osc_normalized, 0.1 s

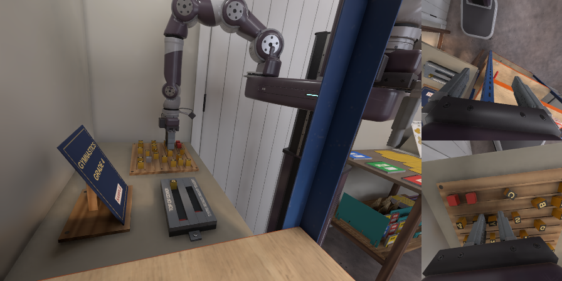R 331 -383 887, -1 0 -100, 23 97 0, 28. L 269 207 1111, 0 0 -100, 0 100 0, 94. Base. Camera 672 307 1166, -60 -74 -30, -79 60 11

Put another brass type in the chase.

[0.003, 0.003, -0.002, 0.000, 0.000, 0.000, 0.40, 0.000, 0.000, 0.000, 0.000, 0.000, 0.000, -1.00, 0.000, 0.000, 0.000]
